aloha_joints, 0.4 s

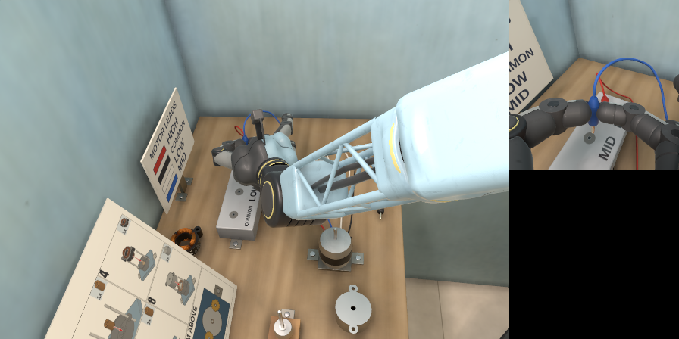R joints -44 74 -34 88 93 -32 78, 923 94 123, 72 -57 -39, -66 -74 -14, 4, tips 0 -15 157, 30 95 177, 0 12 159, -30 97 176. Torso joints 638. Camera 522 577 725, 43 -52 -74, -85 -50 -13
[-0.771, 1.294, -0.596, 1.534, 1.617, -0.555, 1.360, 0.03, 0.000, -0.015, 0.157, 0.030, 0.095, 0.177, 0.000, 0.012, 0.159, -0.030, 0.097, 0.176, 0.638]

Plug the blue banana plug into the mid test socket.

[-0.813, 1.441, -0.660, 1.463, 1.539, -0.630, 1.400, 0.00, 0.000, 0.003, 0.146, 0.030, 0.095, 0.177, 0.000, -0.017, 0.139, -0.030, 0.096, 0.176, 0.638]
